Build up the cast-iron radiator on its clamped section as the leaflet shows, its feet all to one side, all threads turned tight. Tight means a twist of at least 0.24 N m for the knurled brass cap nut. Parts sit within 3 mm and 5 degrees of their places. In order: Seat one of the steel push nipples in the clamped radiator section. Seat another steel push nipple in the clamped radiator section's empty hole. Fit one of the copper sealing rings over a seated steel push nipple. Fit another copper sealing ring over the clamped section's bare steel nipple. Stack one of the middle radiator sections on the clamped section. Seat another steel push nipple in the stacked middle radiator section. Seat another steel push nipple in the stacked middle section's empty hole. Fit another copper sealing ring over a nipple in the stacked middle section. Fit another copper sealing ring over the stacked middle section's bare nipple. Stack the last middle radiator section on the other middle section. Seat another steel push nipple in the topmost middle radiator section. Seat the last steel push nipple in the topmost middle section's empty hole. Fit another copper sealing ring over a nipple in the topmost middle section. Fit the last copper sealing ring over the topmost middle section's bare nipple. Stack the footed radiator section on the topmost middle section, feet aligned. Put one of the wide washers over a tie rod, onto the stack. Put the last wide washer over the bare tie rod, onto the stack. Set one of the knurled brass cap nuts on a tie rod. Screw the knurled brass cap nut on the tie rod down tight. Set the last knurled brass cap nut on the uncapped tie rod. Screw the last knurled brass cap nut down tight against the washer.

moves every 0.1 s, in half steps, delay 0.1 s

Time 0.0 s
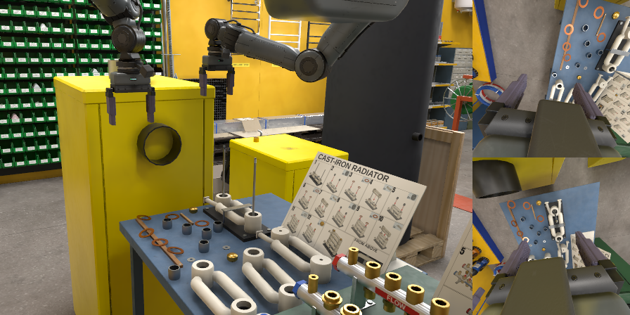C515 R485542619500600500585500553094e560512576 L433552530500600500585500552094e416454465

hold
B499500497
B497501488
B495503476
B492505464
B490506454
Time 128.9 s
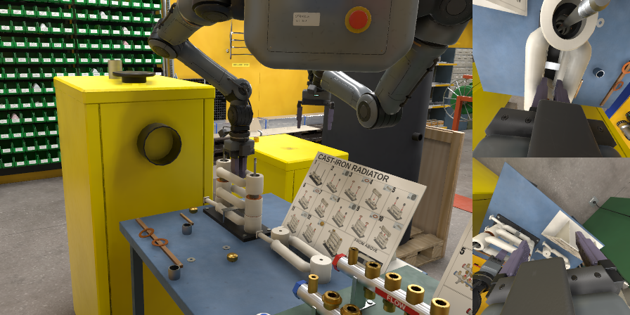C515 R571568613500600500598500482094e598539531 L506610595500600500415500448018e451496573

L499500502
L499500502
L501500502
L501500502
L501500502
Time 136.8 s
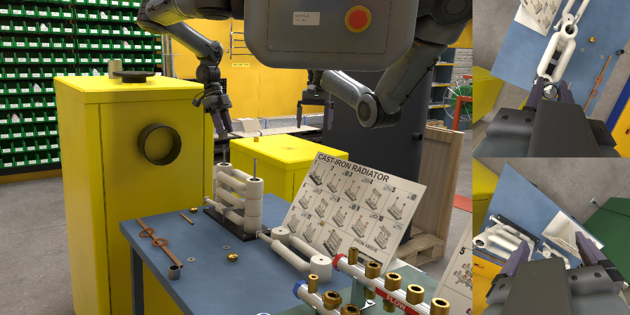C515 R571568613500600500598500482094e598539531 L494575613531591471431500427032e443480572

L503524503
L501508502500500500500
L499500502
hold
L500504500
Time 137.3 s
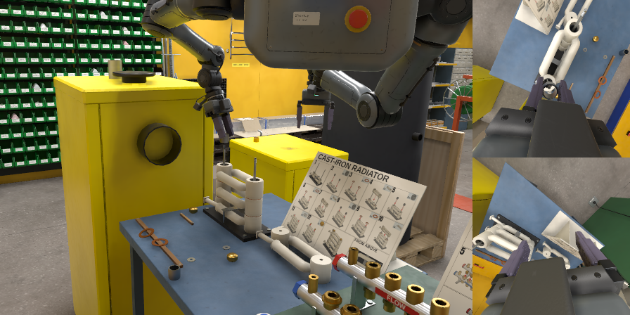C515 R571568613500600500598500482094e598539531 L495578614531591471432500427032e446482574

L502524499
L502548499502502499500
L501564498
L500568500
L501560502
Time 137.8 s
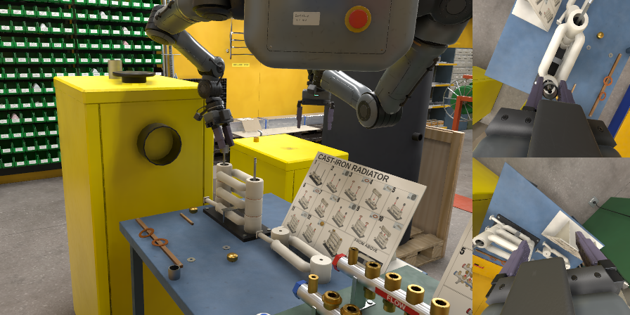C515 R571568613500600500598500482094e598539531 L495590614531591471431500428032e448487574

L500544500
L500522500500500500500
hold
hold
hold
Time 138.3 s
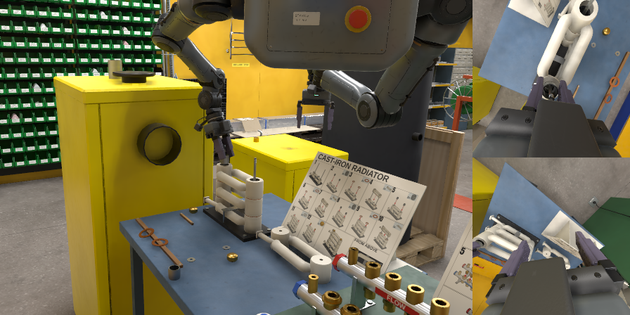C515 R571568613500600500598500482094e598539531 L495598614531591471431501428032e453492575

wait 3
L498502501
L498506501
L500508500
L500508500
L500510500
L500510500
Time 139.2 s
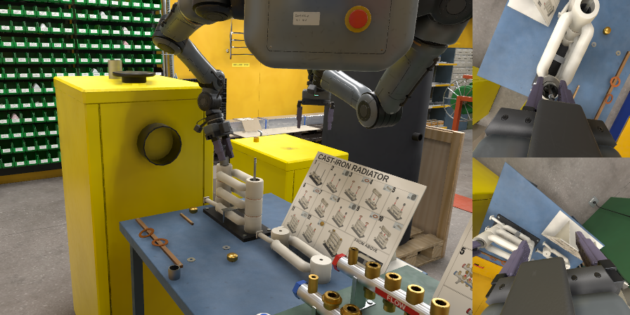C515 R571568613500600500598500482094e598539531 L495599614531591471431500428032e453493575

L500508500
L500508500
L500510500
L500510500
L500508500
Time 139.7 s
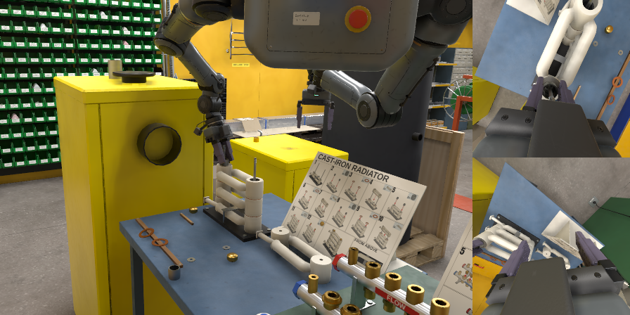C515 R571568613500600500598500482094e598539531 L495602614531591471431501428032e455495576

hold
hold
L500500500500500500513
hold
hold
hold
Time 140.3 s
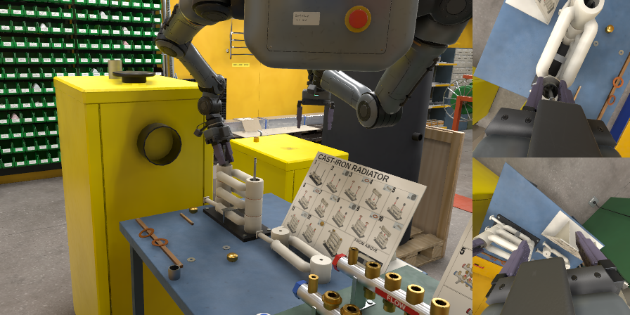C515 R571568613500600500598500482094e598539531 L495603614531591471431500428037e455495576

hold
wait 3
L497472503e485476498
L495442504500500500504e472460497
L495430497e465458493
L503438482498500499500
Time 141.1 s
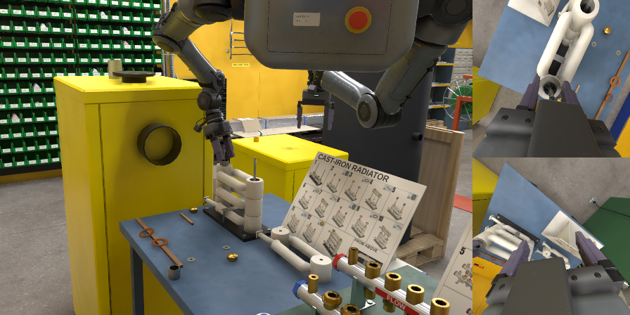C515 R571568613500600500598500482094e598539531 L495597615531591471431501428045e452491576

L517468456497500497500
L527500432496500495500
L530522415495500495500
L528530407495500495500
L519534405495500495500
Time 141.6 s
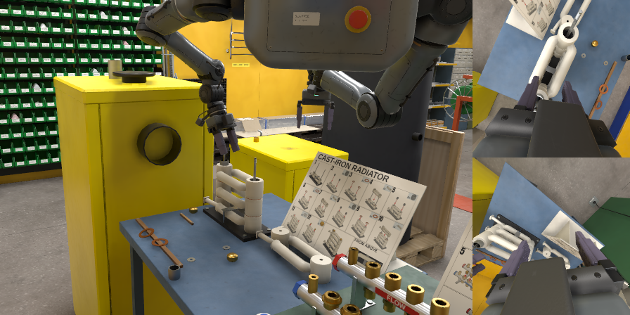C515 R571568613500600500598500482094e598539531 L500591601533589469431500427049e441488569

L504536403494500493500
L486538404494500493500e460512459
L470540407495500495500e459508457
L464538408496500495500e461508457
L463538411496500495500
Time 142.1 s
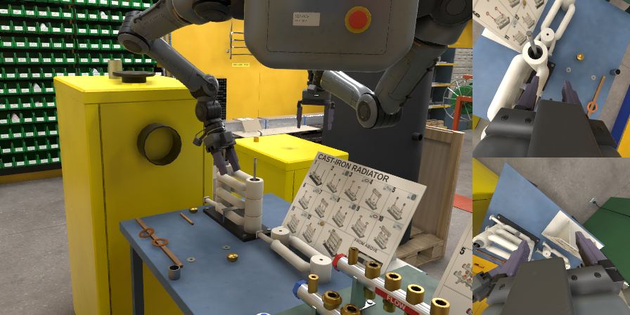C515 R571568613500600500598500482094e598539531 L499601574537586465431500427049e431493559

L459538412495500495500
L459538412494500493500
L459538412496500493500
L461538411496500495500
L461538411495500495500
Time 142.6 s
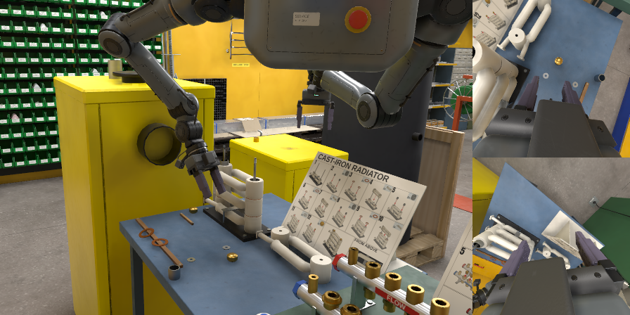C515 R571568613500600500598500482094e598539531 L488612549542582461431501428049e422495547

L459538412495498495500
L459538412496498495500
L458538410496500495500e492510479
L461538411495500497500
L462538415495500497500
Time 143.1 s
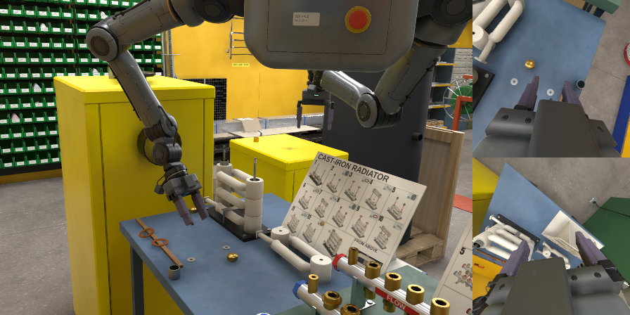C515 R571568613500600500598500482094e598539531 L476622524546578457431501427049e418498538

L461536413495500495500
L463536419496500495500
L474538443
L485538467499500498500
L494524487
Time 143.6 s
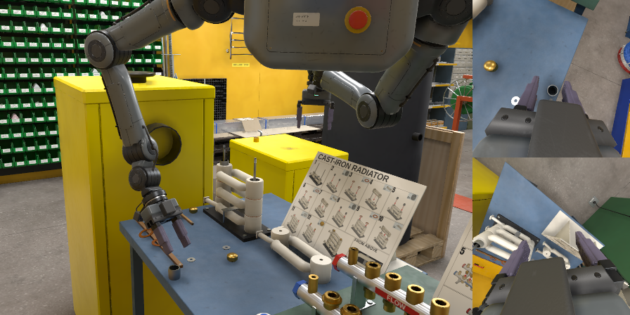C515 R571568613500600500598500482094e598539531 L467633503549575455432500427049e418505534

hold
hold
L500500500
hold
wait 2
L500518500
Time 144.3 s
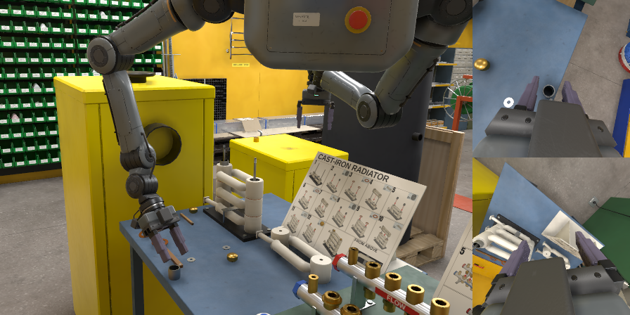C515 R571568613500600500598500482094e598539531 L466636501549574455432501427049e420507533

L500536500498500501500
L500538500
L501530502
L498526501
L500522500
